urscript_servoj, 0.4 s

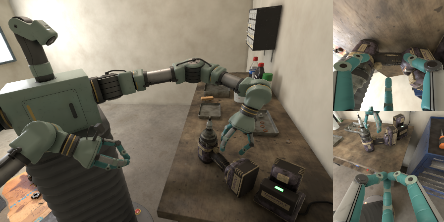R joints 76 15 -80 137 -160 82 -25, 348 149 214, 28 76 -59, 65 -60 -47, 1, tips 0 -11 144, 6 2 144, -8 1 144. L joints 104 72 -119 64 -95 110 -12, 411 549 117, -14 -37 -92, 79 52 -33, 82, tips 0 47 147, 44 -32 146, -40 -24 146. Torso joints 423. Camera 804 83 596, -79 40 -45, 50 86 -11
servoj([1.3316, 0.2537, -1.3906, 2.3942, -2.7937, 1.4349, -0.4291]) # right
rq_move(254) # right
set_thumb([0.000, -0.011, 0.144]) # right
set_index([0.006, 0.002, 0.144]) # right
set_middle([-0.008, 0.001, 0.144]) # right
servoj([1.8212, 1.2607, -2.0733, 1.1184, -1.6612, 1.9247, -0.2125]) # left
rq_move(107) # left
set_thumb([0.000, 0.047, 0.147]) # left
set_index([0.044, -0.032, 0.146]) # left
set_middle([-0.040, -0.024, 0.146]) # left
set_torso([0.423])

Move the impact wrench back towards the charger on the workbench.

servoj([1.3307, 0.2532, -1.3916, 2.3940, -2.7949, 1.4346, -0.4293]) # right
rq_move(253) # right
set_thumb([0.000, 0.000, 0.138]) # right
set_index([-0.008, -0.005, 0.135]) # right
set_middle([0.005, -0.006, 0.135]) # right
servoj([2.0649, 1.1810, -2.2078, 0.9493, -1.7902, 2.2274, -0.4345]) # left
rq_move(117) # left
set_thumb([0.000, 0.046, 0.147]) # left
set_index([0.040, -0.023, 0.147]) # left
set_middle([-0.041, -0.024, 0.146]) # left
